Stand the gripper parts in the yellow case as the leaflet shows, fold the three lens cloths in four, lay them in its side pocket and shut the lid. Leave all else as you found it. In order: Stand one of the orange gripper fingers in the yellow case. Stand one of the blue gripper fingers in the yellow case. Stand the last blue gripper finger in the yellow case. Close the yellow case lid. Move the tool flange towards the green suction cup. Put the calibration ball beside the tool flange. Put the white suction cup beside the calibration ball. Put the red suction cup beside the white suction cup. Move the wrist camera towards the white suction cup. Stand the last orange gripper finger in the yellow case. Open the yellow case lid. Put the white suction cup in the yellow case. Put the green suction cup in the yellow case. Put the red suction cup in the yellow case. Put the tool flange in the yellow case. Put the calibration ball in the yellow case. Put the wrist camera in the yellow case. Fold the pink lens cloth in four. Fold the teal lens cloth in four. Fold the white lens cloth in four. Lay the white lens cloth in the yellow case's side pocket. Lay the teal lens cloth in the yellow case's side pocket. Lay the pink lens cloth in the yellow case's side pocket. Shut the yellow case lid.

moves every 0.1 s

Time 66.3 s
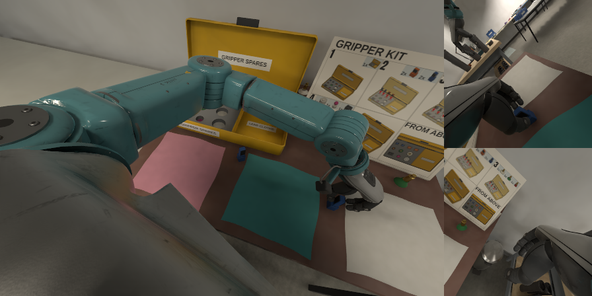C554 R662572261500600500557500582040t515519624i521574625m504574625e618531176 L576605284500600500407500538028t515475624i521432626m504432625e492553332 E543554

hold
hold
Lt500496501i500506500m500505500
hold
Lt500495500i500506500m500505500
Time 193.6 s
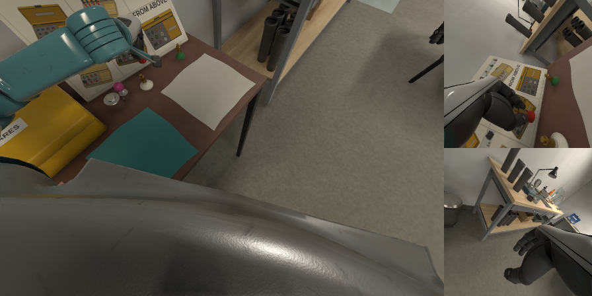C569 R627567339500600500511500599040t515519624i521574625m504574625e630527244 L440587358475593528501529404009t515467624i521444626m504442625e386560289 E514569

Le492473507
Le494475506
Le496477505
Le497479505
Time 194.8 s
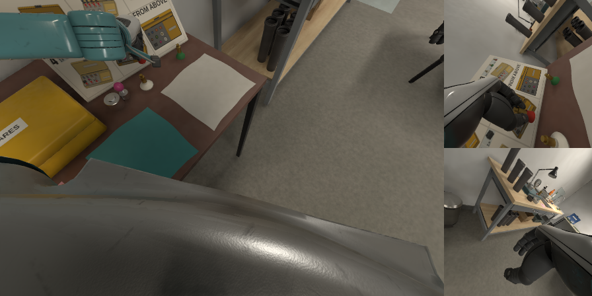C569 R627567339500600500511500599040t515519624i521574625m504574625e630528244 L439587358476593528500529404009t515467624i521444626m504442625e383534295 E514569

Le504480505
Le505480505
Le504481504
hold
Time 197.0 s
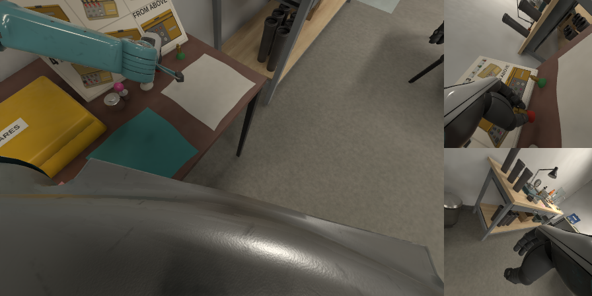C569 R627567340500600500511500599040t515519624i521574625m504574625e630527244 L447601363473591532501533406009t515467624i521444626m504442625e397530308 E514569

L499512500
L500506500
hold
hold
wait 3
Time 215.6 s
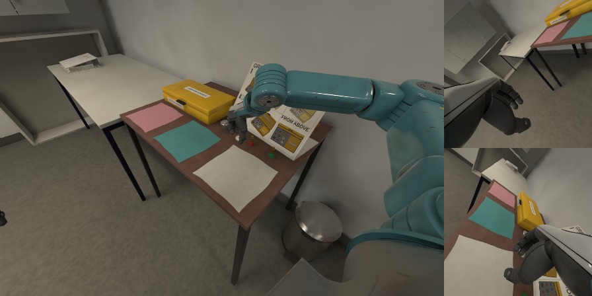C541 R512582358500600500465500594040t515519624i521574625m504574625e593539322 L389584282495600507556509418032t515477624i522429625m504430625e377528191 E466541

hold
hold
hold
hold
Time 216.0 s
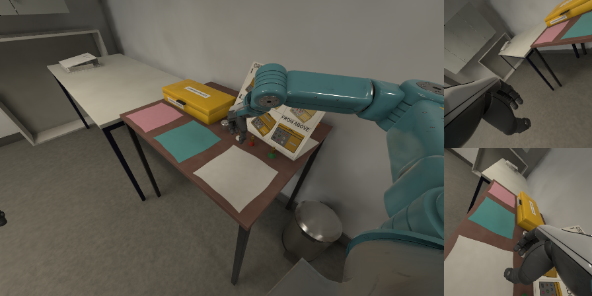C541 R512582358500600500465500594040t515519624i521574625m504574625e593539322 L389584282495600507556509418032t515477624i522429625m504430625e378528191 E466541

hold
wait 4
R511501497t500496500i500504500m500504500
R523502494
R535503491500501501500
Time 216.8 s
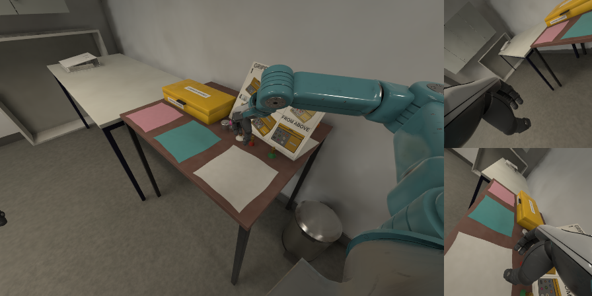C541 R517582357500600500465500594046t515517624i521577625m504577625e598539319 L389584282495600507556509418032t515477624i522429625m504430625e378528190 E466541

R541503489
R544503488499501501500
R545503488499501501500
R545504488499501501500
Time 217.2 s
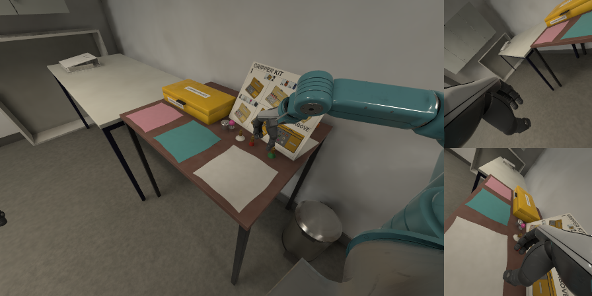C541 R535584352498600500466500594048t515515624i521578625m504578625e613539303 L389584282495600507556509418032t515477624i522429625m504430625e378528190 E466541

R544504488499501501500
R544504488499501501500e523500451
R544504489e520501450
R545504491500501501500e515502451
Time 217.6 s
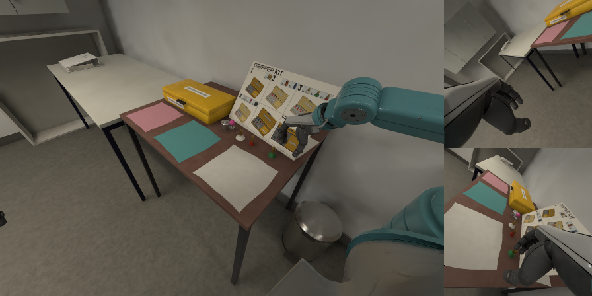C541 R554585347497600499467500595048t515515624i521578625m504578625e624538282 L389584282495600507556509418032t515477624i522429625m504430625e378528190 E466541

R546504493499501501500e510500456
R546504498499501501500e506500463
R545504504499500501500e503500472
R544504510e502501481
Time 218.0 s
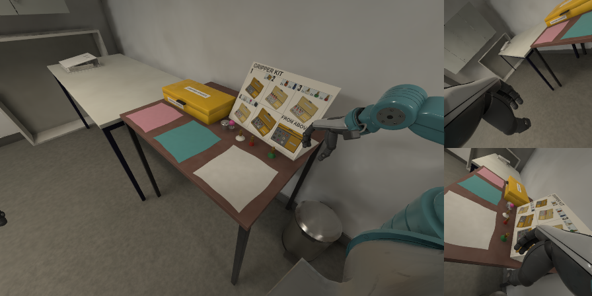C541 R573587347495600498468500595048t515515624i521578625m504578625e627539266 L389584282495600507556509418032t515477624i522429625m504430625e378528190 E466541

R544504514500500501500e501502489
R542504519500500502500e500504500
R540504522499499501500e500505507
R538504525499499501500e499505514
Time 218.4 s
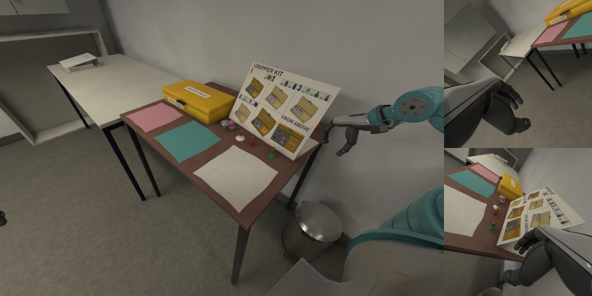C541 R591589354492600497468500595048t515515624i521578625m504578625e627541265 L389584282495600507556509418032t515477624i522429625m504430625e378528191 E466541

R538504525500499501500e498505518
R535504524500499501500e497505519
R531503521e497505520
R524502517
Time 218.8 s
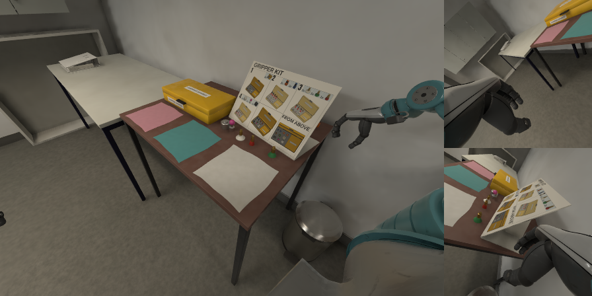C541 R606590364490599496466500594048t515515624i521578625m504578625e626542273 L389584282495600507556509418032t515477624i522429625m504430625e378528190 E466541

R517501512500500500500
R509501506
hold
hold
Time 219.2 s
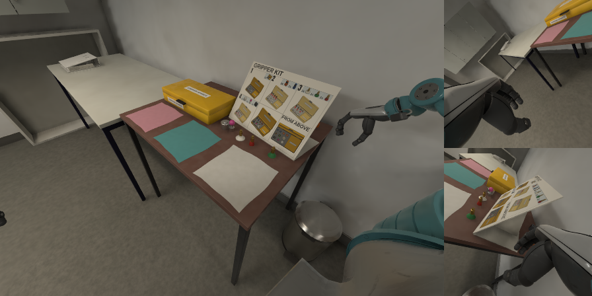C541 R611590368490599496466500594048t515515624i521578625m504578625e625543276 L389584282495600507556509418032t515477624i522429625m504430625e378528190 E466541

hold
hold
hold
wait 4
B501493501
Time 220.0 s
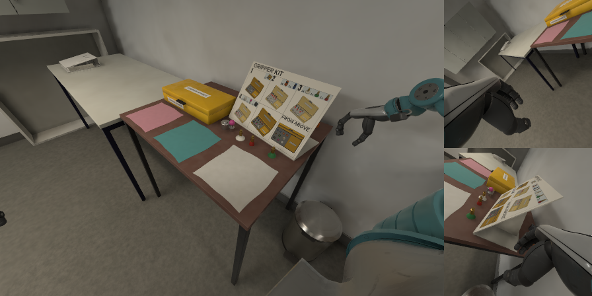C541 R611590368490599496466500594048t515515624i521578625m504578625e625543276 L389584282495600507556509418032t515477624i522429625m504430625e378528190 E466541

B503481502
B505467504
B507455506
B508446507
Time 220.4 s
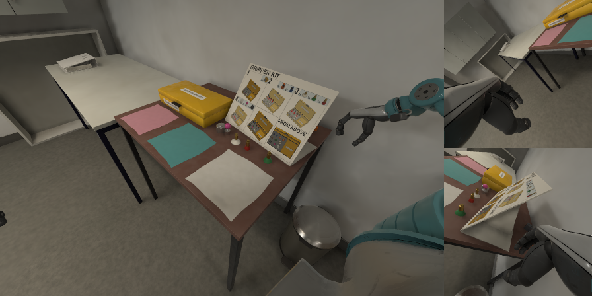C541 R611590368490599497466500594048t515515624i521578625m504578625e625543276 L389584282495600507556509418032t515477624i522429625m504430625e378528191 E466541

B508443507
B508444507
B507448507
B506457506
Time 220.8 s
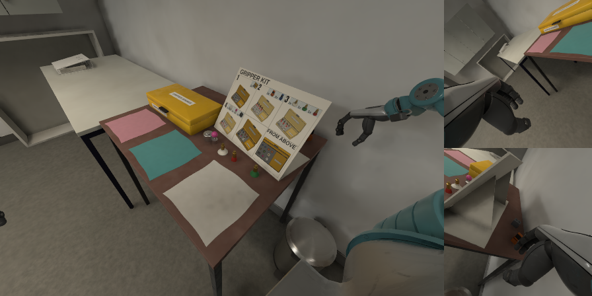C541 R611590367490599496466500594048t515515624i521578625m504578625e625543276 L389584282495600507556509418032t515477624i522429625m504430625e378528190 E466541

B504469504
B502483502
hold
hold
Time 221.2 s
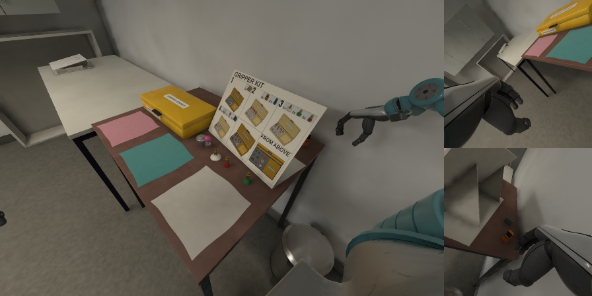C541 R611590368490599496466500594048t515515624i521578625m504578625e625543276 L389584282494600507556509418032t515477624i522429625m504430625e377528190 E466541

hold
R501501500
hold
hold
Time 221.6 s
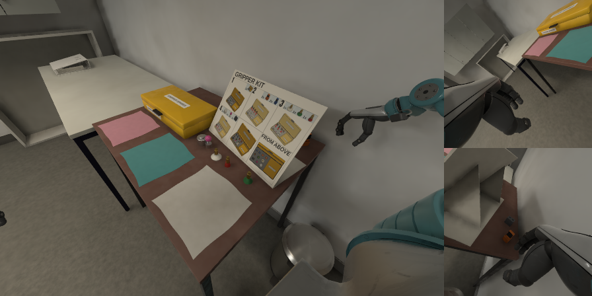C541 R611590367490599496466500594048t515515624i521578625m504578625e625543276 L389584282495600507556509418032t515477624i522429625m504430625e378528190 E466541

hold
hold
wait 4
R495502507
R489505515
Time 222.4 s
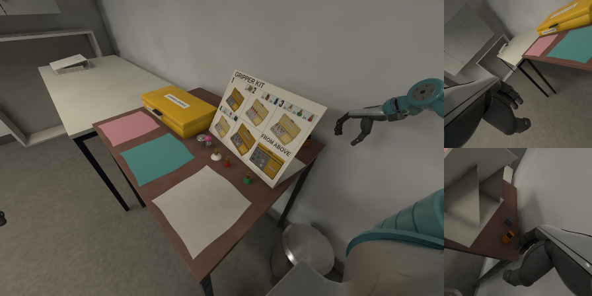C541 R609591369490599496466500594048t515515624i521578625m504578625e625543277 L389584282495600507556509418032t515477624i522429625m504430625e378528191 E466541

R484508523
R481509528
R479509529
R479509529
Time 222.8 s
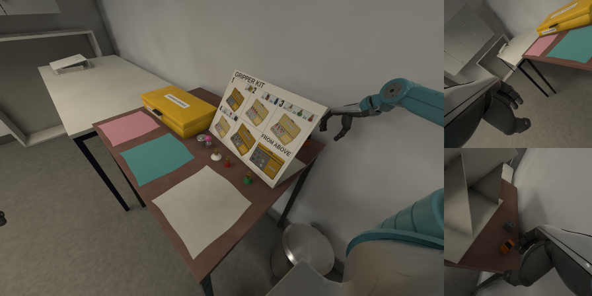C541 R601595381490599496466500594048t515515624i521578625m504578625e621542288 L389584282495600507556509418032t515477624i522429625m504430625e378528190 E466541

R479509530
R479509530500501500500
R478507529
R477506528
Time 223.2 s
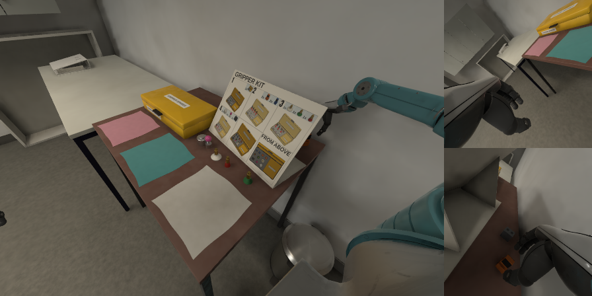C541 R592598393490599496467501594048t515515624i521578625m504578625e614541301 L389584282495600507556509418032t515477624i522429625m504430625e378528190 E466541

R477505528
R476505528
R476507528
R477508527
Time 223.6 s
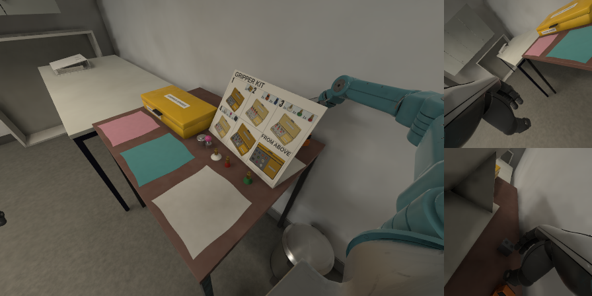C541 R582601405490599496467501594048t515515624i521578625m504578625e604541314 L389584282495600507556509418032t515477624i522429625m504430625e378528190 E466541

R480509525
R482510522
R486509517
R491506513
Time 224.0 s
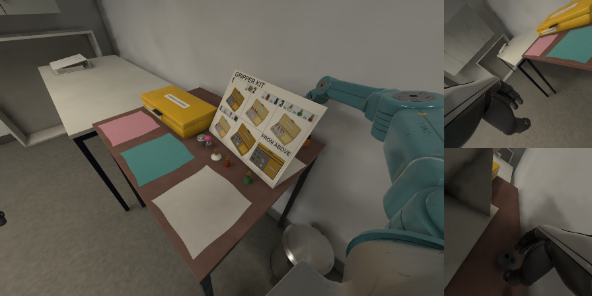C541 R575605414490599496467501594048t515515624i521578625m504578625e592544323 L389584282495600507556509418032t515477624i522429625m504430625e378528190 E466541

R495503507
hold
hold
hold
hold
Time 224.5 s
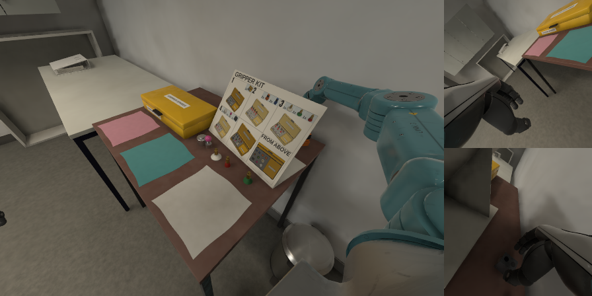C541 R574605415490599496467500594048t515515624i521578625m504578625e590545324 L389584282495600507556509418032t515477624i522429625m504430625e378528190 E466541

hold
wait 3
R499508502501502500500
R498517504501503499500
R498522503e490507505
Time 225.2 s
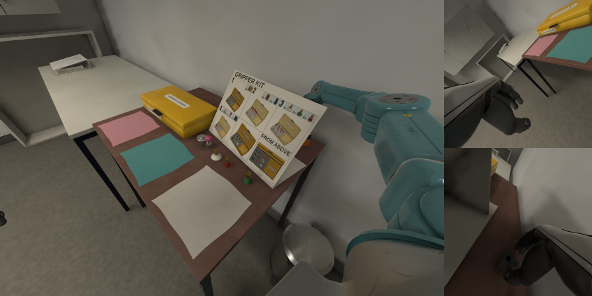C541 R573610416490599497469500595048t515515624i521578625m504578625e589546325 L389584282495600507556509418032t515477624i522429625m504430625e378528190 E466541

R499521502500501500500e490507504
R500513500
hold
hold
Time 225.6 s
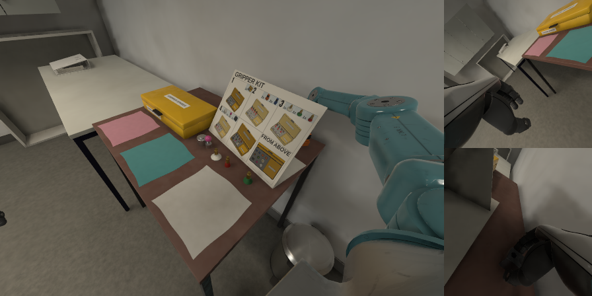C541 R573614416490599497470500595048t515515624i521578625m504578625e586548326 L389584282495600507556509418032t515477624i522429625m504430625e378528190 E466541

hold
Rt500506500i500495500m500495500
hold
Rt500505500i500495500m500495500
Rt500504500i500495500m500495500
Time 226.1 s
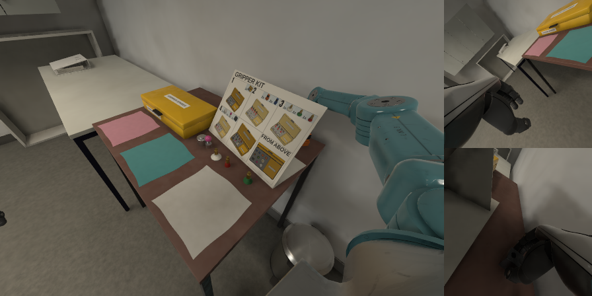C541 R573614416490599497470500595037t515521624i521573625m504573625e586548326 L389584282495600507556509418032t515477624i522429625m504430625e378528190 E466541

Rt500503500i500495500m500495500
Rt500503500i500495500m500495500
Rt500503500i500495500m500495500
Rt500503500i500495500m500495500
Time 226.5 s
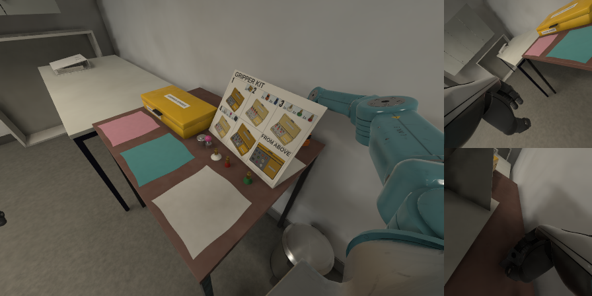C541 R573614416490599497470500595028t515524624i521567625m504567625e586548326 L389584282495600507556509418032t515477624i522429625m504430625e378528190 E466541

Rt500504500i500495500m500495500
Rt499500500i500499500m499500500
Rt500505499i500497499m500500499
Rt501511498i500494498m500498499
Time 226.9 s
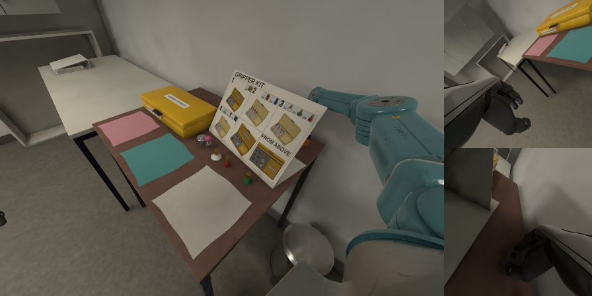C541 R573614416490599497470500595026t515524624i521565626m504565625e586548326 L389584282495600507556509418032t515477624i522429625m504430625e378528190 E466541

Rt501514497i500492498m501496499
Rm500496499
Ri499491497m500494498
Rt501513497i499490497
hold
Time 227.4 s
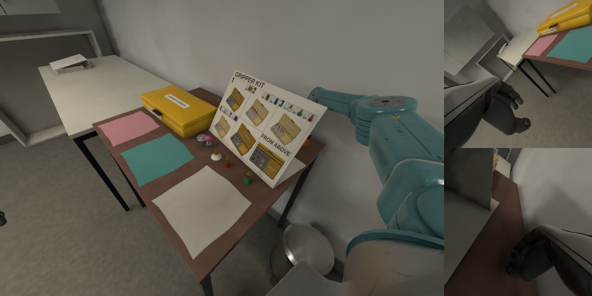C541 R573614416490599497470500595023t515526624i521564625m504564625e586548326 L389584282495600507556509418032t515477624i522429625m504430625e378528190 E466541

Rm500495499
hold
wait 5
R501487500
R503473497
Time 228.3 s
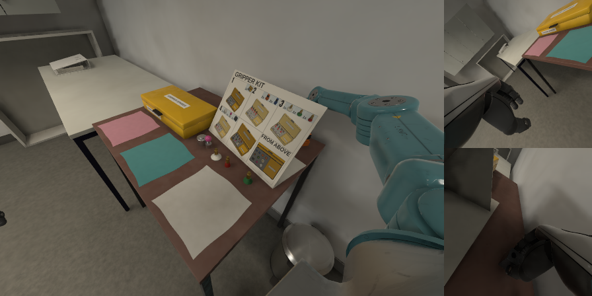C541 R573612416490599497470500595023t515526624i521564625m504564626e587547326 L389584282495600507556509418032t515477624i522429625m504430625e378528190 E466541

R508462490
R514458482
R517456477
R517457475500500501500
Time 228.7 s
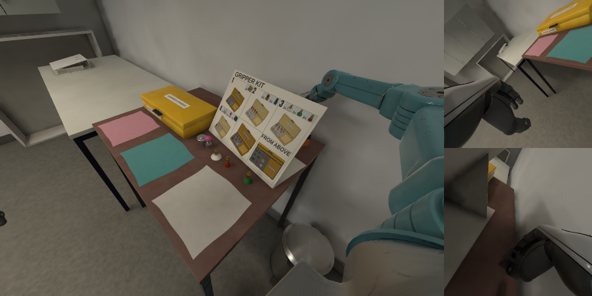C541 R578595409491600498470499595023t515526624i521564625m504564626e600540317 L389584282495600507556509418032t515477624i522429625m504430625e378528190 E466541

R516456475501500501500
R515455476502500501500
R513455476503501501500
R512454477504502502500
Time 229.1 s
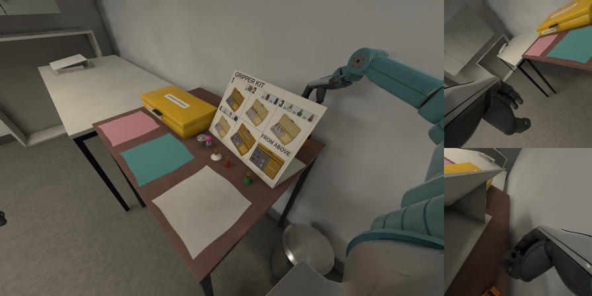C541 R585576399489599501471496596023t515526624i521564625m504564626e611539306 L389584282495600507556509418032t515477624i522429625m504430625e378528190 E466541

R508453478504502502500
R503452478505502502500
R495452479506502502500e508505489
R489452480507503502500e505505493
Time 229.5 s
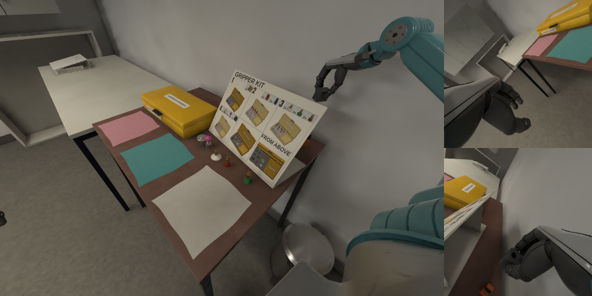C541 R586556390487599510475487596023t515526624i521564625m504564626e616541299 L389584282495600507556509418032t515477624i522429625m504430625e378528190 E466541

R482455481508503502500e503502496
R475459481508504502500e502499499
R466469480506504501500e500498502
R458480480503504501500e497497506
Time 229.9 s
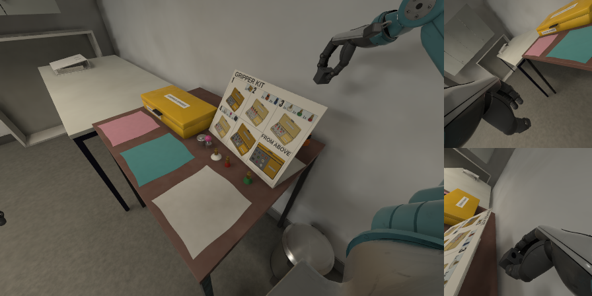C541 R576539382485596522481475595023t515526624i521564625m504564626e616541298 L389584282495600507556509418032t515477624i522429625m504430625e378528190 E466541

R453490481501504501500
R451497482500504500500
R451501483500504500500
R450504484499504500500
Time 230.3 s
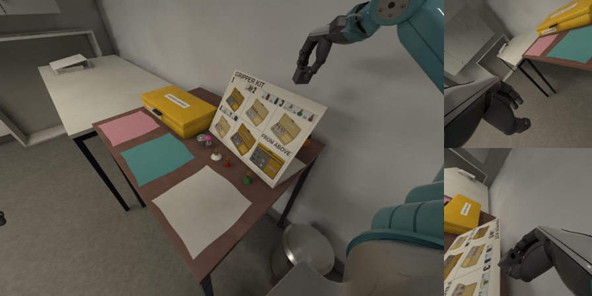C541 R556536374487596524487474596023t515526624i521563625m504564626e614538303 L389584282495600507556509418032t515477624i522429625m504430625e378528190 E466541

R450509486498504500500
R451515489498503500500
R454521492497503501500
R455526494496503501500i500492498m501495498e476490522
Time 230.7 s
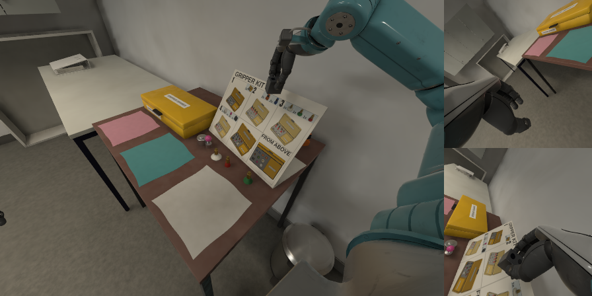C541 R535543369488597522492477597023t515526624i521563625m504564626e606534312 L389584282495600507556509418032t515477624i522429625m504430625e378528190 E466541

R456528495495503500500e474490522
R456528496496503500500e471490522
R456528496496503500500
R456528496496503500500
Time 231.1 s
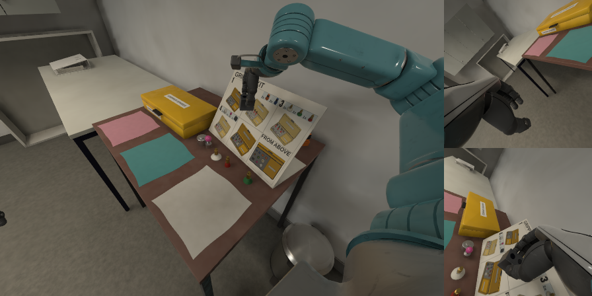C541 R516555367489598516497483599023t515526624i521564626m505564626e593530322 L389584282495600507556509418032t515477624i522429625m504430625e378528190 E466541

R457528496496503500500
R457529496496503500500
R458530496496503500500
R459532496496503500500
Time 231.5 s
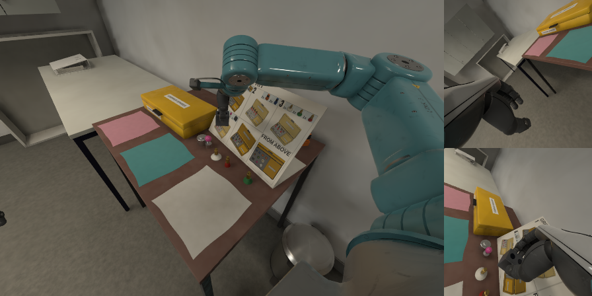C541 R498568365490599511502489599023t515526624i521564626m505564626e576530330 L389584282495600507556509418032t515477624i522429625m504430625e378528190 E466541

R461535496496503501500e460505511
R464538496496503501500e462510509
R467539497496503501500e464514507
R469542497496503500500e465518505
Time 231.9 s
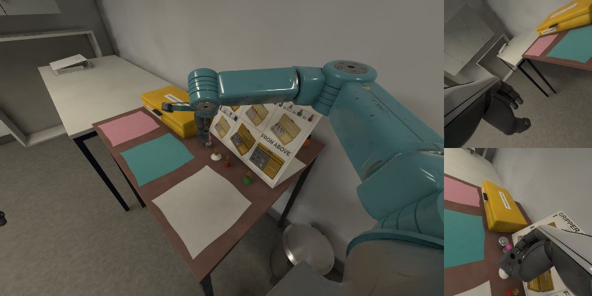C541 R482584363490599505507496600023t515526624i521564626m505564626e559534335 L389584282495600507556509418032t515477624i522429625m504430625e378528190 E466541

R471542497497503500500e467518502
R476544497498503501500e471520500
R484543498499502501500
R493541499
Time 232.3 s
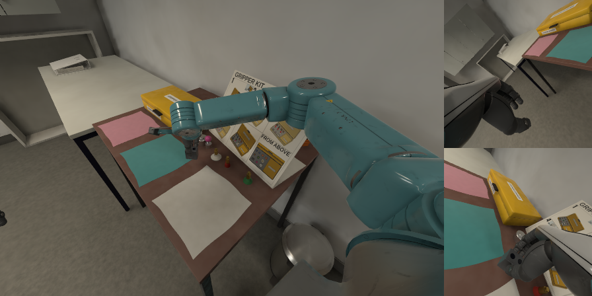C541 R472603362490600501511500599023t515526624i521564626m505564626e547543335 L389584282495600507556509418032t515477624i522429625m504430625e378528191 E466541

R499533500
R500523500
R500512500
hold
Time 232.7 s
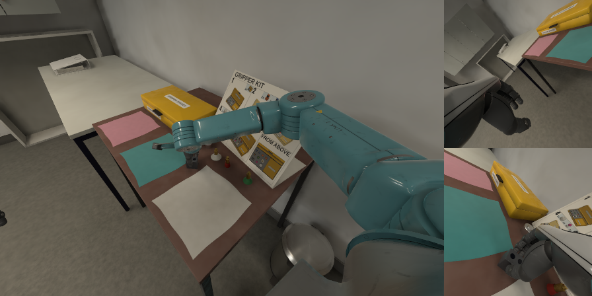C541 R471613362490599502511499599023t515526624i521564626m505564626e545549334 L389584282495600507556509418032t515477624i522429625m504430625e378528190 E466541

hold
hold
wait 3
Rt502514497
hold
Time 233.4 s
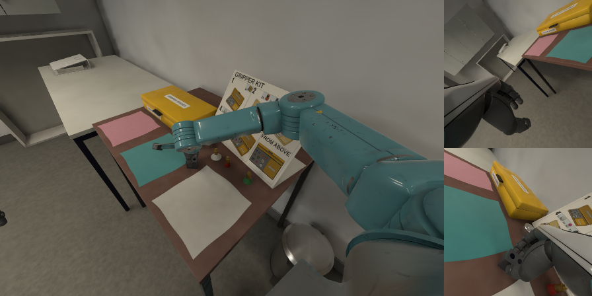C541 R471613362490599502511499599023t516526625i521564626m505564625e545549334 L389584282495600507556509418032t515477624i522429625m504430625e378528190 E466541

R500501500
R500502500
R500503500
R500505500
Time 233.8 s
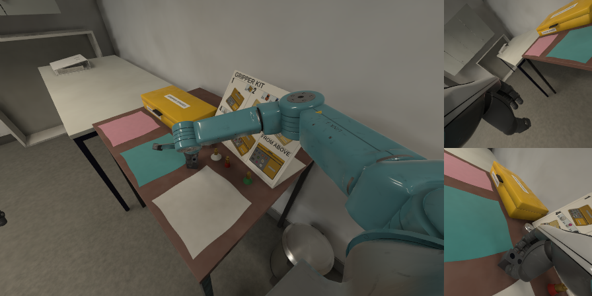C541 R471613362490599502511499599023t516525625i521563626m505564625e545549334 L389584282495600507556509418032t515477624i522429625m504430625e378528191 E466541

R500500500
hold
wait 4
Rt501509498i499495499m500497499
Rt500501500i500499500m500499500
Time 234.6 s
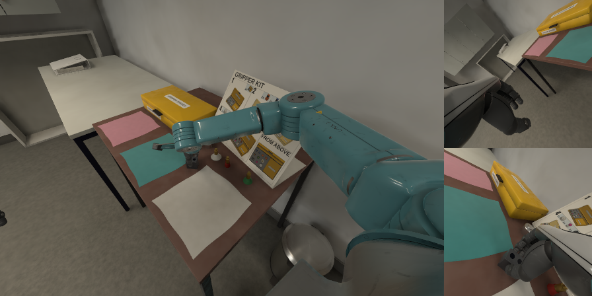C541 R471613362490599502511499599024t516525625i521564626m505564625e545549334 L389584282495600507556509418032t515477624i522429625m504430625e378528191 E466541

Rt500499500i500501500m500501500
Rt500499500i500501500m500502500
Rt500498500i500502500m500502500
Rt500498500i500503500m500503500
Rt500494500i500509500m500508500
Ri500509500m500509500
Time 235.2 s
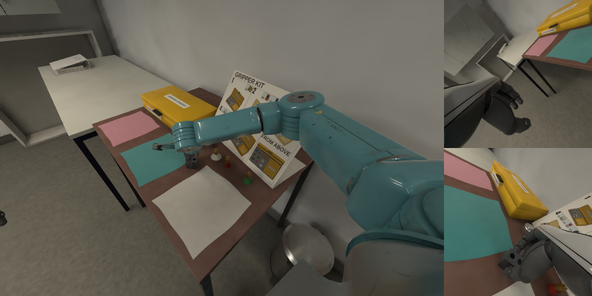C541 R471613362490599502511499599036t516520625i521571626m505571626e545549334 L389584282495600507556509418032t515477624i522429625m504430625e378528190 E466541

Rt499497500
hold
hold
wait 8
R500488500
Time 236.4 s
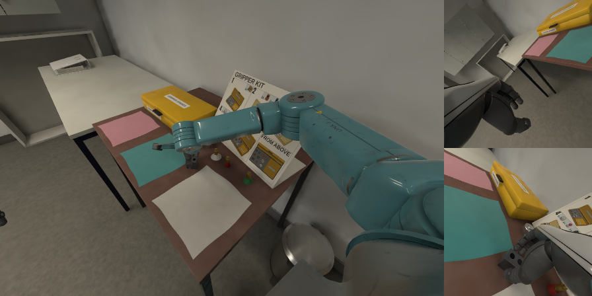C541 R471613362490599502511499599042t515518625i521575626m504576626e545549334 L389584282495600507556509418032t515477624i522429625m504430625e378528190 E466541

R501474500
R504462500
R510456500501499499500
R518456502502498498500e520476501
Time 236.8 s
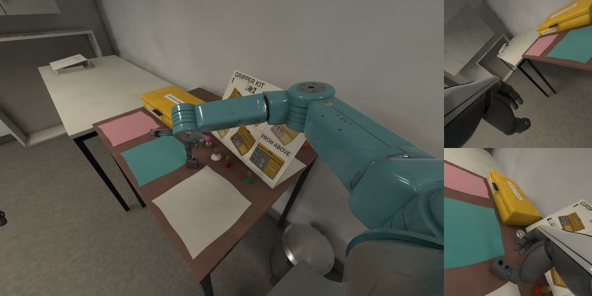C541 R473599362490599503510498599042t515518625i521575626m505576626e549543335 L389584282495600507556509418032t515477624i522429625m504430625e378528190 E466541

R526459503502497498500e527477500
R530461503503497498500e531481498
R532462503503497498500e531484496
R533463503503497498500e535484493
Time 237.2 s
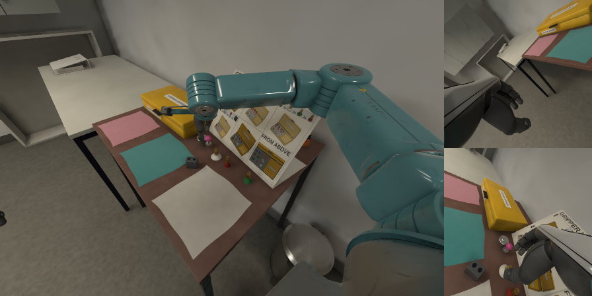C541 R486581363492599507506494600042t515518625i521575626m505576626e562534334 L389584282495600507556509418032t515477624i522429625m504430625e378528190 E466541

R536466503503497499500
R539469502504497499500
R541473502504497499500
R542475503504497500500
